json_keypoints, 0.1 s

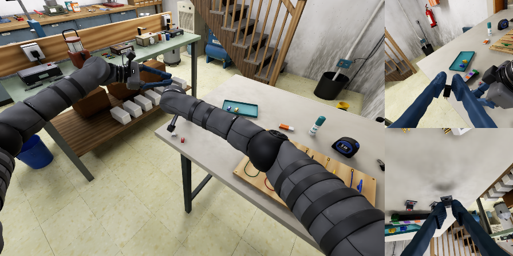R 721 118 34, 63 -11 -76, 19 98 1, 10. L 722 204 213, 46 -84 -29, -83 -29 -48, 10. Camera 101 12 551, 71 11 -69, 15 -99 0
{"right": {"points": [644.4, 131.2, 125.4, 717.7, 103.1, 33.4, 723.3, 132.8, 33.8]}, "left": {"points": [666.4, 304.8, 247.7, 709.4, 199.9, 205.6, 734.5, 208.8, 219.9]}}

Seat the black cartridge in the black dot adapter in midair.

{"right": {"points": [649.9, 105.3, 165.4, 721.4, 100.7, 68.6, 725.9, 120.0, 73.2]}, "left": {"points": [665.6, 302.6, 248.2, 712.9, 199.2, 208.5, 729.5, 205.1, 218.0]}}
